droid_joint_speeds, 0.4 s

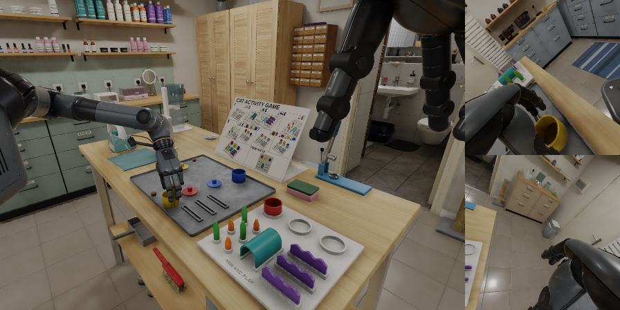R joints 89 67 -54 84 -103 85 -144, 650 -168 1264, 0 -1 -100, 100 0 0, 96, tips 17 -13 122, 29 106 123, 6 107 125, -18 107 121. L joints -39 72 22 128 101 -60 -55, 370 363 914, -1 0 -100, -43 90 0, 68, tips 17 -4 123, 27 -89 125, 6 -89 125, -13 -41 67. Torso joints 700. Camera 493 -353 1319, 11 92 -38, 99 -12 -1

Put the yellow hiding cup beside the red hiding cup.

[0.00, 0.00, 0.00, 0.00, 0.00, 0.00, 0.00, 0.00, 0.000, 0.000, 0.000, 0.000, 0.000, 0.000, 0.000, 0.000, 0.000, 0.000, 0.000, 0.000, 0.09, 0.01, -0.19, -0.09, -0.03, 0.06, -0.10, 0.29, 0.000, 0.000, 0.000, 0.000, 0.000, 0.000, 0.000, 0.000, 0.000, 0.000, 0.000, 0.000, 0.000]
